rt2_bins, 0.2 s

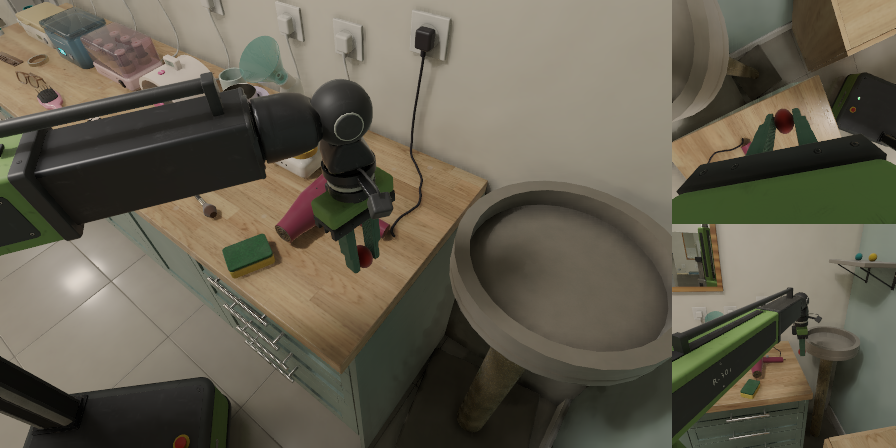R 759 100 1007, 6 -9 -99, -83 -55 0, 30. Camera 722 -274 1538, 0 64 -76, 99 -10 -8

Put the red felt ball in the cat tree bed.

0 166 123 130 118 120 159 189
